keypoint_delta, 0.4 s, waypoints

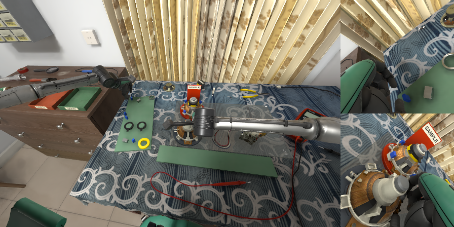R 92 449 309, 15 99 1, 9 -2 100, 15, tips 16 26 107, 17 67 108, 6 45 63, -10 43 56, -22 42 51. L -249 433 550, 0 100 6, -8 6 -100, 11, tips 17 -28 107, 18 -65 108, 6 -43 74, -10 -40 66, -21 -39 60. Base. Head 18 36. Camera 473, -5 73 68, 100 6 0

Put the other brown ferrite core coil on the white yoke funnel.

R500500500499500491501500509t500494499i499506500m500499506r500497505l501497504 L500500500500500495501500504t500500500i499500501m500500501r500500501l500500500 B500500500
